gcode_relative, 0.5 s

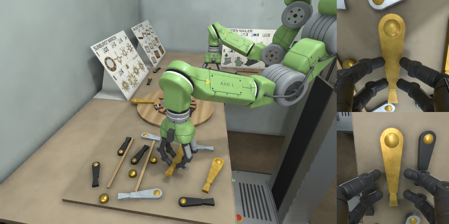R 352 -326 855, 0 0 -100, 100 6 0, 32, tips 18 -24 146, 18 24 146, -18 24 146, -18 -24 147. L 451 375 864, 0 0 -100, -95 31 0, 19, tips 19 16 146, 18 -19 146, -18 -14 145, -18 14 145. Base. Camera 398 822 1304, 15 -84 -52, -98 -17 0

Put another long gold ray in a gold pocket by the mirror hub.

T1 G91 G1 X-0.1 Y-0.3 Z-0.1 A0.0 B0.0 C0.0 S31.9
T2 G91 G1 X-19.3 Y-113.0 Z17.8 A-0.3 B0.0 C-21.4 S4.4
T2 M100 (ring) 0.0 1.0 0.7
